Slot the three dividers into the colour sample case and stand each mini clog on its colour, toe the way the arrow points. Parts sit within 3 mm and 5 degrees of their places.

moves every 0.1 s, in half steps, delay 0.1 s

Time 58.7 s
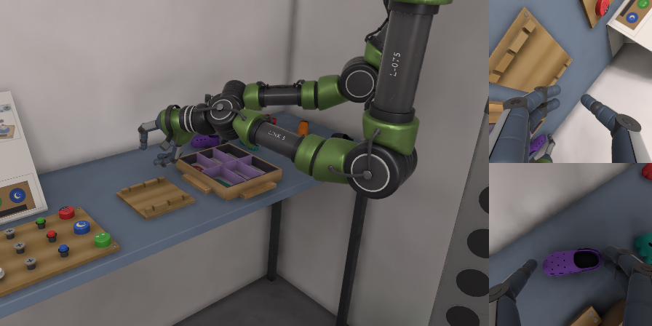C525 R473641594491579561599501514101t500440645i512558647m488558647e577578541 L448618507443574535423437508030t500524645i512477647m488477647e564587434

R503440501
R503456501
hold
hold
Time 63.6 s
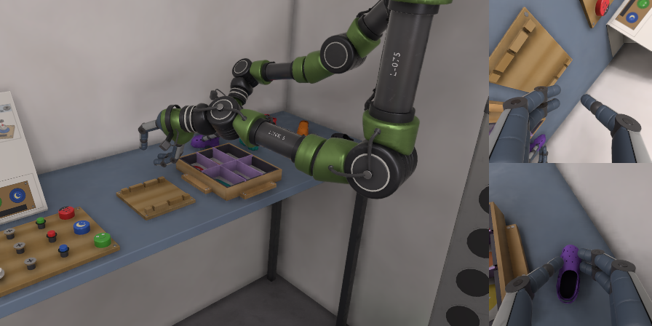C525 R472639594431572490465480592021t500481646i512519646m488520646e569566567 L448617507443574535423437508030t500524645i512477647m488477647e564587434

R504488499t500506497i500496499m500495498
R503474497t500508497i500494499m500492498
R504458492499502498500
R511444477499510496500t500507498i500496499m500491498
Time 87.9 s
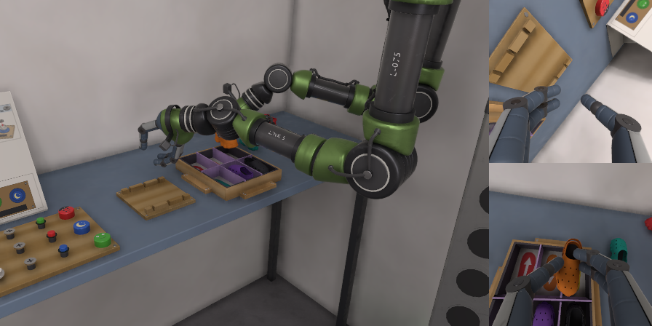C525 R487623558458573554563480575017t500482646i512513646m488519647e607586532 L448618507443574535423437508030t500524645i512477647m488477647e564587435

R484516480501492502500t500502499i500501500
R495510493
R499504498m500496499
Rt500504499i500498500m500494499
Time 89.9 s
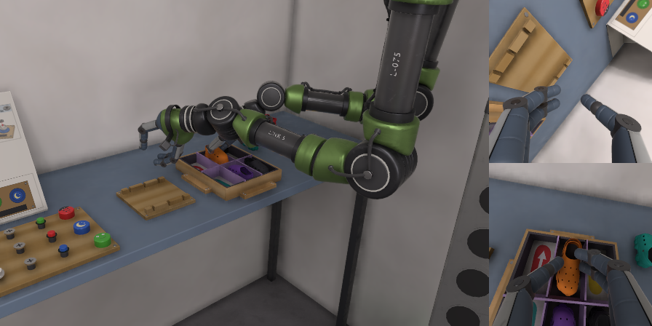C525 R484635554456573552562483577018t500482646i512514646m488519647e606586532 L448617507443574535423437508030t500524645i512477647m488477647e564587435

R502514499
hold
hold
hold
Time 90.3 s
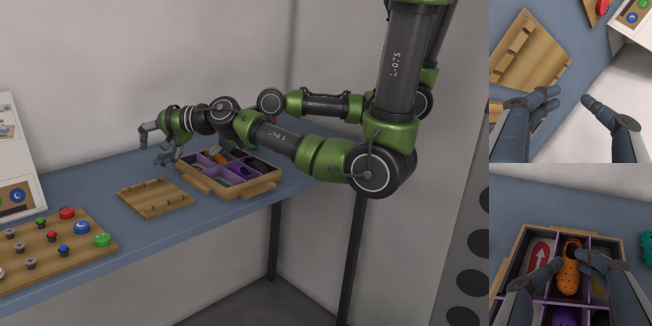C525 R484638554456573552562483577018t500482646i512514646m488519647e606586532 L448617507443574535423437508030t500524645i512477647m488477647e564587435

R502500499t500501499m500498499
Rt500501500m500499500
R502498499t500499500i500501500m500501500
R502494499t500498500i500503500m500502500
R502488499t500496500i500504500m500504500
R503478501t500495500i500505500m500505500
R504466505t500489500i500513500m500511500
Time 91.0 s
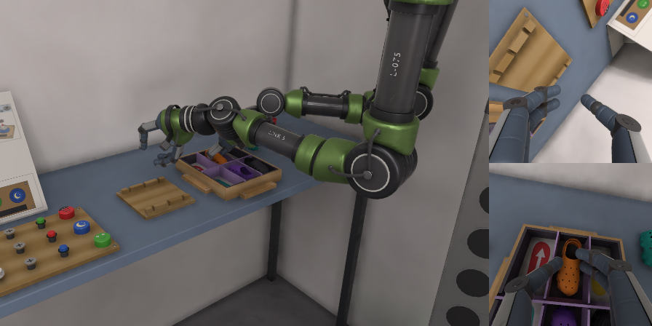C525 R484637554456573552562483577024t500479646i512517646m488522647e606586532 L448618507443574535423437508030t500524645i512477647m488477647e564587435

R508458516t500490500m500508500
R519460540500498500500i500509500
R529472568500496500500
R543484603502494499500
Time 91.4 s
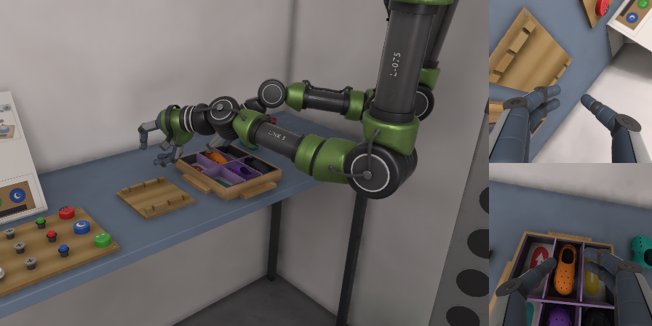C525 R486630558455573552561483577044t500468646i512529646m488531647e608587533 L448617506443574535423437508030t500524645i512477647m488477647e564587435

R554494627502492499500i500501500m500500499
R560496644502490499500
R561498648502490499500
R562498650502490499500
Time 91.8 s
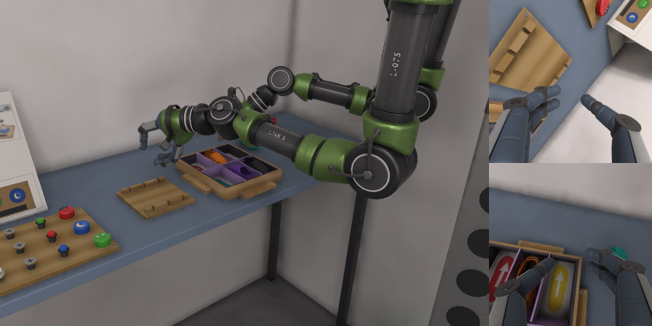C525 R494629580453573550557482580045t500468646i512530646m488530646e611587534 L448617507443574535423437508030t500524645i512477647m488477647e564587435

R562498650502490499500
R563498652502490499500
R563498652502490499500
R563500652502490499500
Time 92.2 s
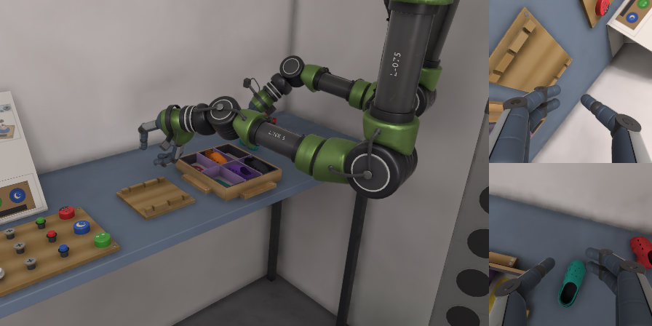C525 R505629605450573547552482584045t500468646i512530646m488531646e607586540 L448617507443574535423437508030t500524645i512477647m488477647e564587434

R562498650502490499500
R561498646502492499500
R558498639502492499500
R551498618502494499500
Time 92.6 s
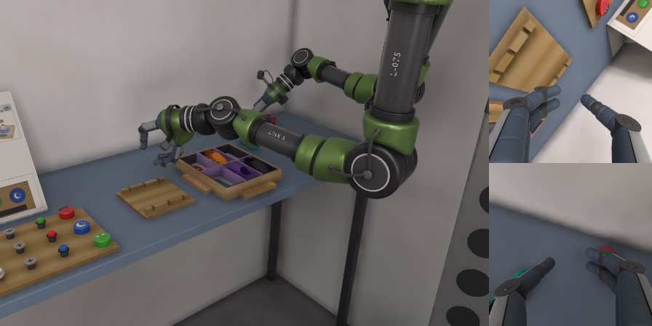C525 R515629631447572544547481586045t500468646i512530646m488531646e602583553 L448617507443574535423437508030t500524645i512477647m488477647e564587434

R541500591502494499500
R527514558
R516526533
R507524513
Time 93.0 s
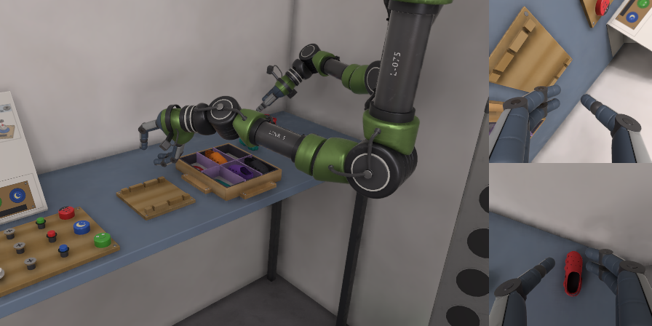C525 R521631646446572543544480588045t500468646i512530646m488531646e600580562 L448617507443574535423437508030t500524645i512477647m488477647e564587434

hold
hold
hold
hold
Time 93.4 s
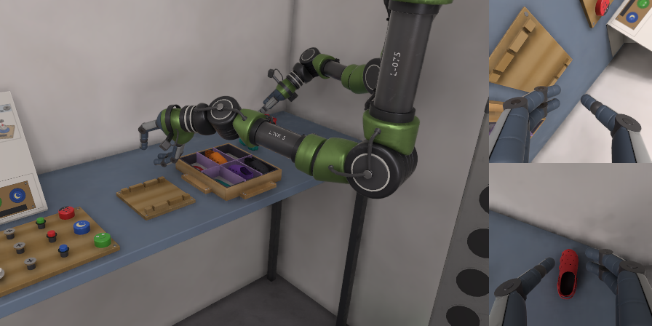C525 R522633648446572543544480588045t500468646i512530646m488531646e600580563 L448617507443574535423437508030t500524645i512477647m488477647e564587434

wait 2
R501514497500498500500t500506500i500495500m500496500
R501530497501496502500
R501534497t500506499m500496500
R502526499t500504499i500495500m500496500
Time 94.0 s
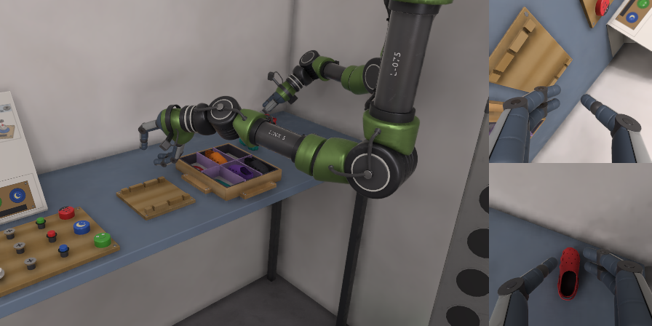C525 R522637647445572543542480588036t500474646i512526646m488527646e600580564 L448617507443574535423437508030t500524645i512477647m488477647e564587434

Rt500503500m500496500
Rt500502500i500499500m500499500
R501500497t500507498i500496499m500496499
Rt500501500i500499500m500499500
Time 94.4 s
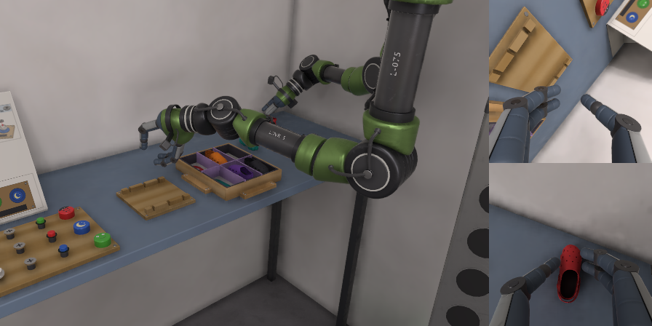C525 R522639648445572543542480588028t500478645i512523646m488524646e600579564 L448617507443574535423437508030t500524645i512477647m488477647e564587434

Rt500505499i500495499m500496499
Rt500497501i500501501m500500501
Rt500503501i500496501m500497501
Rm500497501
Ri500496500m500495500
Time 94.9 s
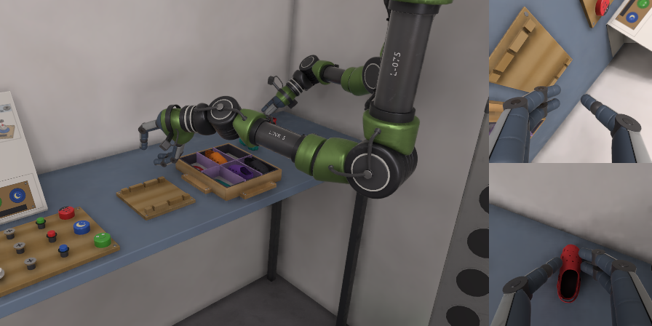C525 R522639648445572543542480588022t500481645i512519647m488521647e600579564 L448617507443574535423437508030t500524645i512477647m488477647e564587434

Rt500502499i500498499m500498499
R499496498t500506497i500496498m500495498
R499488498
R499474496i500497499m500494498
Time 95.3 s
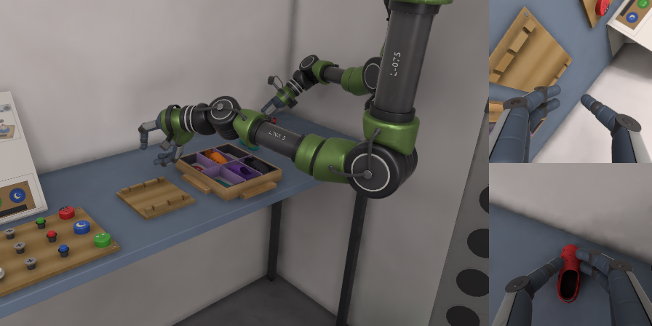C525 R521639648445572543542480588017t500483644i512515645m488520647e600579564 L448617507443574535423437508030t500524645i512477647m488477647e564587434

R497458491t500505499i500497499m500493498
R488444472500502500500m500492498
R476434445
R461436414500504500500i500498500m500491498
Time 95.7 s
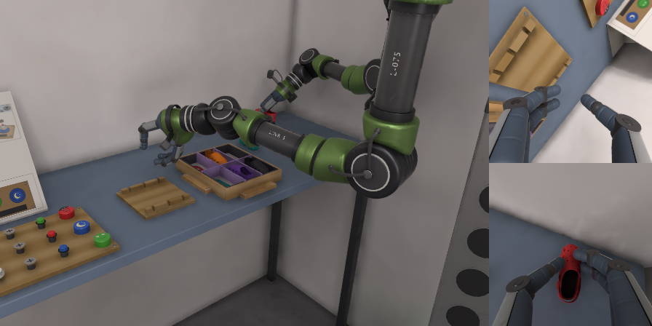C525 R520631644445572543543480588016t500484644i512512645m488520647e600581560 L448617507443574535423437508030t500524645i512477647m488477647e564587434

R446446385500506500500t500506498
R437464365500508500500t500507498i500498500m500490497
R432480357500508500500
R431490355500508500500t500506498
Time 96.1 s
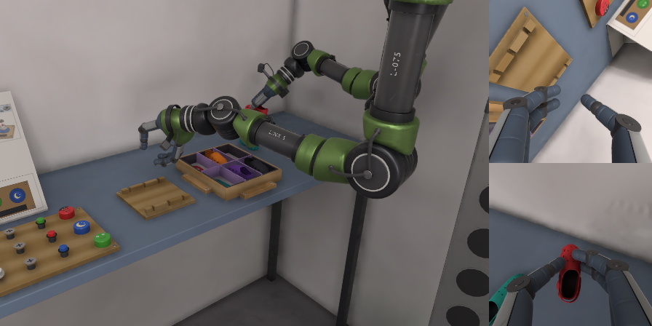C525 R509624623448572545547480586014t500484644i512510644m488520647e603585547 L448617507443574535423437508030t500524645i512477647m488477647e564587434

R430496353500508500500t500505498m500491497
R430498353501508502500t500504499i500501501m500492498
R432498352501508502500t500503500i500502501m500493498
R432498352499506503500t500502500
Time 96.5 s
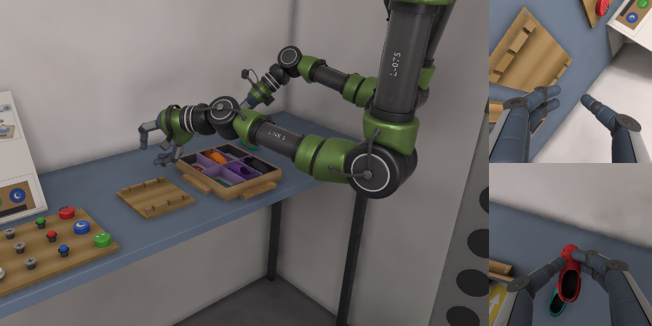C525 R497624598450572548551479583015t500484645i512511645m488520647e606586538 L448617507443574535423437508030t500524645i512477647m488477647e564587434

R432498352499506503500i500502500
R430500353498506501500t500502499m500494498
R430500353500508500500t500501500i500502501m500495499
R432498357501508502500i500502501m500496499
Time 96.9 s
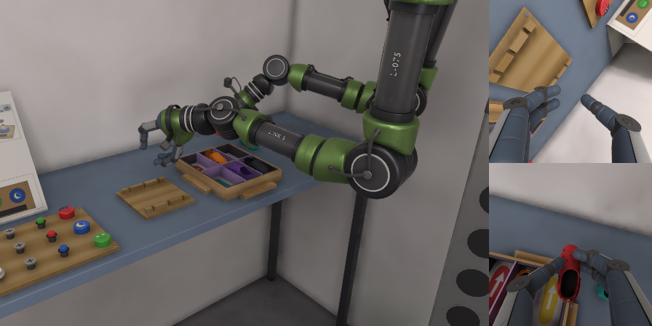C525 R485624573453572550555480581017t500483645i512513645m488520647e604586535 L448617507443574535423437508030t500524645i512477647m488477647e564587435

R435498360501506502500m500495499
R442498374499506503500m500496499
R452498394i500501500m500497499
R466504423498504501500t500501499
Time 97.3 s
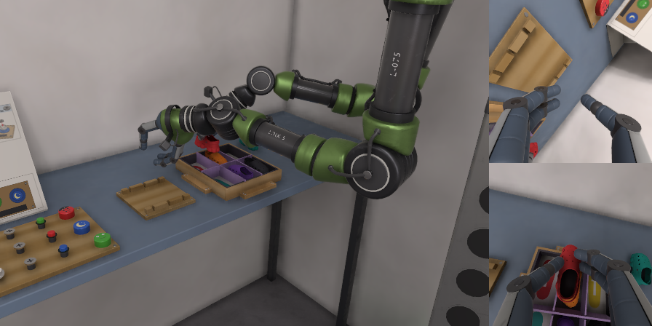C525 R475624551454572552558480579018t500482646i512514646m488519647e597585532 L448617506443574535423437508030t500524645i512477647m488477647e564587435

R479510454i500501500
R492514477m500498499
R497510492t500503499m500497499
Rt500506498i500497499m500494498
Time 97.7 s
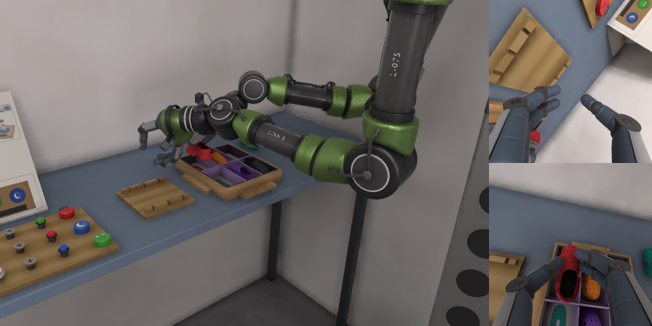C525 R472626545455572553559480578018t500482645i512515646m488519647e594584531 L448618506443574535423437508030t500524645i512477647m488477647e564587434

R502500499t500509497i500495498m500492498
hold
Rt500506498m500491497
Rm500492497
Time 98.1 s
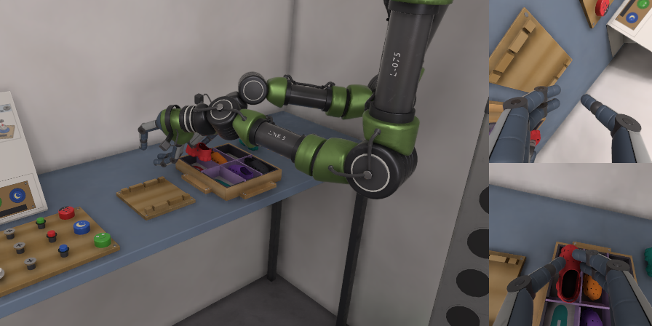C525 R472626545455572553559480578014t500484645i512511644m488520647e594584531 L448618506443574535423437508030t500524645i512477647m488477647e564587434

Rt500503499i500501501m500493498
Rt500502500i500502501
Rt500501500m500494498
Ri500502501
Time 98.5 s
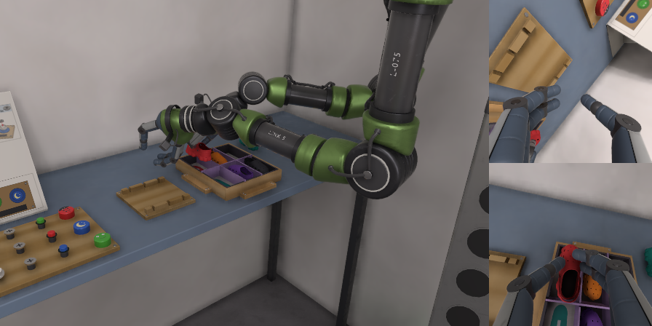C525 R472626545455572553559480578015t500483645i512512645m488520647e594584531 L448618506443574535423437508030t500524645i512477647m488477647e564587434

Rt500501500i500502501m500495499
R502502499502500499500t500501500i500502501m500496499
R500514500506506498500i500502500m500497499
R497528499511510496500i500502500
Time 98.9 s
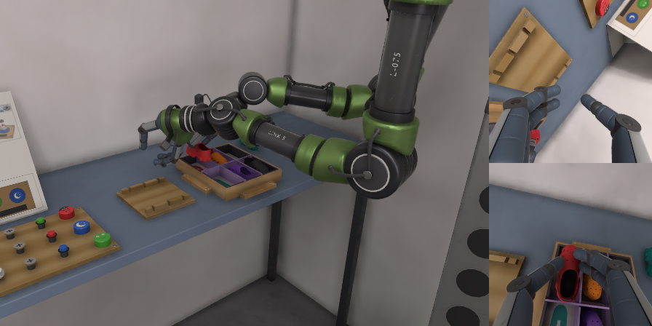C525 R472627545455572554559479578017t500482646i512514646m488519647e594584531 L448617506443574535423437508030t500524645i512477647m488477647e564587434

R499542498t500501499
R502550499
R502546499502502499500
R502536499t500505499i500498500m500495499
